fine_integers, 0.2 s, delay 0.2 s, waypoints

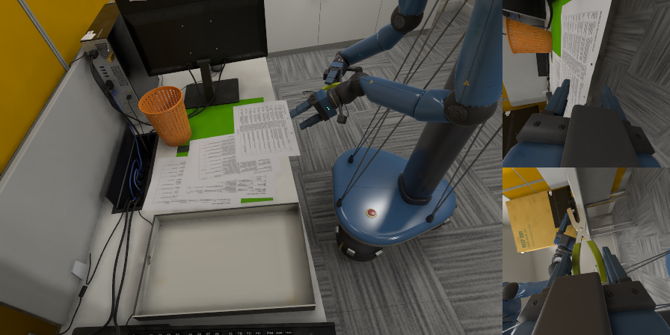R 307 -138 736, 31 95 -2, -3 -1 -100, 60. L 418 84 769, 85 18 -50, -49 -10 -87, 60. Base. Camera 402 849 1436, 18 -62 -76, -98 -14 -11
30654,-13808,73609,-15706,2750,-2258,5978,41824,8391,76894,-17134,13852,-7977,6000,0,0,0

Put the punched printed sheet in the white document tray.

30641,-13830,73620,-15691,2688,-2212,5884,43311,8518,76239,-16706,13535,-8237,6000,3,-1,-2
